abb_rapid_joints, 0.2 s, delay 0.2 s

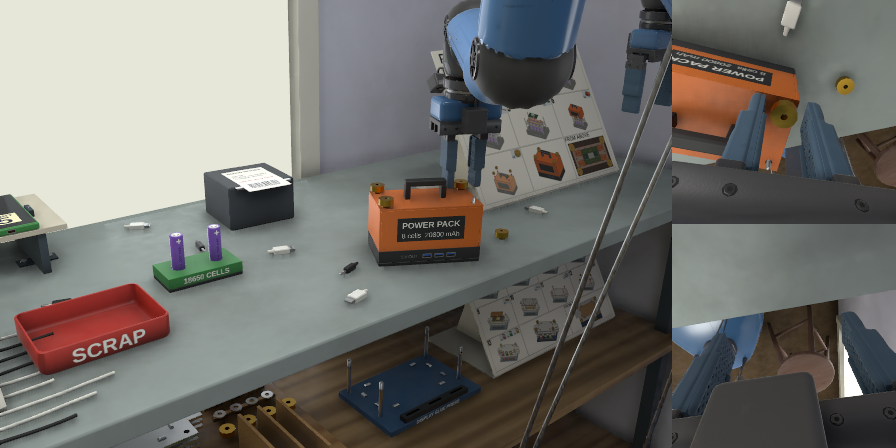R joints 40 2 113 0 -115 -40, 351 -443 189, 0 0 -100, 0 -100 0, 94. L joints -39 12 85 0 -98 -167, 416 -53 107, 0 0 -100, -43 -90 0, 32. Torso joints 830. Base. Camera -272 706 417, 75 -56 -36, -60 -80 0
T_ROB_R: MoveAbsJ [40.0,2.0,112.7,0.0,-114.6,-40.0], vmax, fine, tool0;
T_ROB_R: g_MoveTo 94.0;
T_ROB_L: MoveAbsJ [-38.8,11.9,85.3,0.0,-97.5,-167.0], vmax, fine, tool0;
T_ROB_L: g_MoveTo 31.6;
Set_torso [830.4];
Set_base [0.0,0.0,0.0];

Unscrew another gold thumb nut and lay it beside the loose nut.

T_ROB_L: MoveAbsJ [-38.7,11.9,85.0,0.0,-97.1,-167.0], vmax, fine, tool0;
T_ROB_L: g_MoveTo 11.6;
Set_base [0.1,-0.1,0.0];
